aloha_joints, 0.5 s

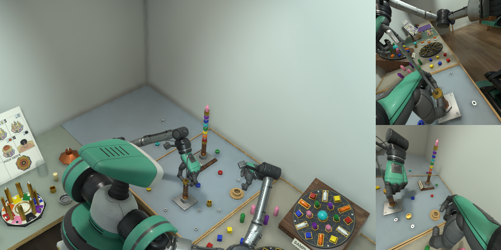R joints 95 50 -45 86 101 -89 -4, 585 -194 966, -22 22 -95, 70 71 0, 24, tips 17 20 106, 17 74 108, 6 44 74, -10 40 66, -21 40 59. L joints 83 30 -49 102 100 -90 -11, 455 5 883, -32 -4 -95, -11 99 0, 12, tips 17 -28 107, 18 -65 108, 6 -45 66, -11 -42 58, -22 -41 53. Torso joints 108. Base. Camera -414 -885 2257, 54 55 -64, 74 -68 4
[1.442, 0.531, -0.849, 1.788, 1.751, -1.567, -0.188, 0.12, 0.017, -0.028, 0.107, 0.018, -0.065, 0.108, 0.006, -0.045, 0.066, -0.011, -0.042, 0.058, -0.022, -0.041, 0.053, 1.650, 0.866, -0.790, 1.494, 1.766, -1.551, -0.068, 0.25, 0.017, 0.020, 0.106, 0.017, 0.074, 0.108, 0.006, 0.044, 0.074, -0.010, 0.040, 0.066, -0.021, 0.040, 0.059, 0.108, 0.000, 0.000, 0.000]

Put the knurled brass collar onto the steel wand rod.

[1.435, 0.491, -0.866, 1.723, 1.776, -1.613, -0.325, 0.00, 0.018, -0.030, 0.105, 0.018, -0.060, 0.106, 0.006, -0.045, 0.066, -0.011, -0.042, 0.059, -0.021, -0.041, 0.053, 1.649, 0.866, -0.791, 1.492, 1.766, -1.551, -0.070, 0.26, 0.017, 0.019, 0.107, 0.017, 0.074, 0.108, 0.006, 0.044, 0.074, -0.010, 0.040, 0.066, -0.021, 0.040, 0.060, 0.108, 0.000, 0.000, 0.000]
